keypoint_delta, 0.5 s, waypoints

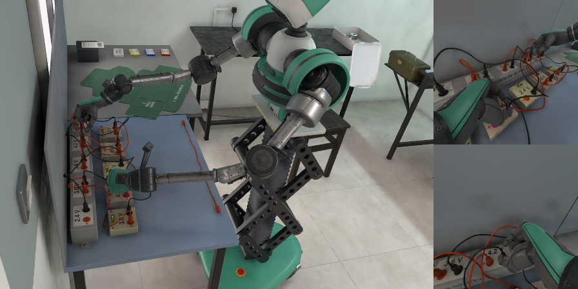R -395 860 1220, -14 78 -61, -97 0 23, 9, tips 15 29 124, 15 65 125, 7 43 74, -10 40 66, -21 39 60. L -204 905 1011, 3 76 65, 100 1 -6, 0, tips 16 -37 123, 16 -56 124, 6 -43 68, -10 -40 60, -21 -40 55. Base. Camera 972, 7 58 81, 99 -12 0

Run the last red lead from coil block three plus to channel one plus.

R501499501495501500504501498t500500500i500500500m500500500r500500500l500500500 L501499501511499498490499499t500508501i499491501m500500506r500500506l501500504 B500500500
